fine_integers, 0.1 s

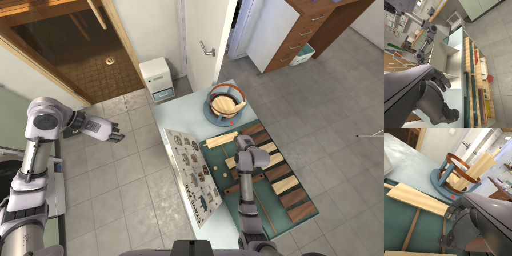R 413 -263 65, 0 0 -100, 100 4 0, 41, tips 15 19 124, 23 75 125, 5 75 125, -11 40 66, -27 38 59. L 410 344 290, 30 -3 -95, 47 88 12, 50, tips 15 -14 124, 23 -79 125, 5 -79 125, -11 -40 66, -27 -38 59. Base. Head 0 69. Camera 216 1 856, 36 0 -93, 0 -100 0
41284,-26299,6509,-21705,-22684,-27,4075,1504,1882,12421,2297,7457,12541,500,7458,12494,-1134,4040,6567,-2705,3761,5932,40975,34372,28990,7101,27435,611,5033,1485,-1386,12439,2343,-7931,12508,500,-7908,12499,-1134,-4047,6588,-2704,-3756,5935,0,0,0,18,12000

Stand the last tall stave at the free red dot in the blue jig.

41275,-26489,6511,-21703,-22689,-56,4061,1501,1861,12421,2316,7460,12539,500,7393,12465,-1150,4031,6509,-2722,3714,6001,40945,34241,28905,7117,27459,634,5031,1517,-1452,12426,2330,-7939,12505,500,-7914,12495,-1149,-4045,6599,-2732,-3767,5950,-997,1622,437,22,12000
